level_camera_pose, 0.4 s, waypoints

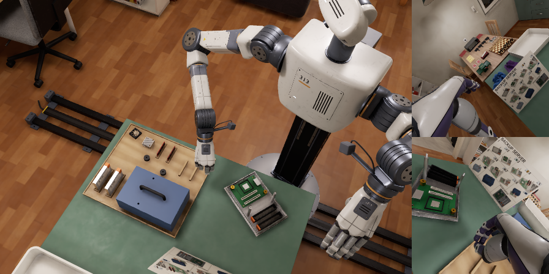R 46 1401 698, 0 100 -1, 4 -1 -100, 0, tips 16 42 122, 23 55 124, 6 56 124, -10 40 64, -21 39 58. L 335 884 286, 0 100 0, 62 0 79, 96, tips 15 12 123, 21 -106 124, 4 -106 125, -13 -107 122, -28 -104 102. Base. Camera 1487, 2 86 51, 100 -3 0
R511850425500600499504499400000t500500500i500500500m500500500r500500500l500500500 L584721321500600500562500579096t500500500i500500500m500500500r500500500l500500500 B500500500

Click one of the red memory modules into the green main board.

R494849435501600498549498413009t499493502i501504502m500503501r500500501l500500501
